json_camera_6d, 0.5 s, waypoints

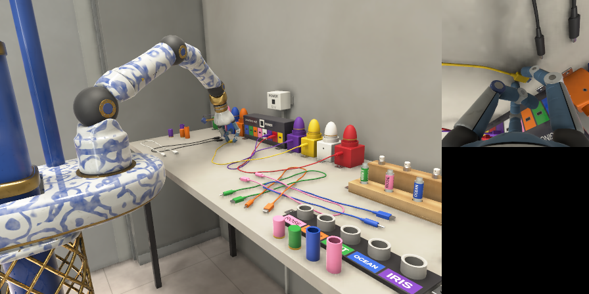R 38 -30 1436, 24 87 43, 60 -48 64, 31, tips 0 28 103, 17 10 147, -19 11 146. Base. Camera 360, -7 -96 -26
{"arm": {"position": [0.038, -0.030, 1.436], "rotation": [-0.761, -0.112, 0.639, 0.604, -0.480, 0.636], "gripper": 0.031, "thumb": [0.000, 0.028, 0.103], "index": [0.017, 0.010, 0.147], "middle": [-0.019, 0.011, 0.146]}, "base": [0.000, 0.000, 0.000]}

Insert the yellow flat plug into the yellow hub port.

{"arm": {"position": [0.038, -0.030, 1.436], "rotation": [-0.761, -0.112, 0.639, 0.604, -0.480, 0.636], "gripper": 0.022, "thumb": [0.000, 0.028, 0.103], "index": [0.013, 0.007, 0.147], "middle": [-0.011, 0.006, 0.146]}, "base": [0.000, 0.000, 0.000]}
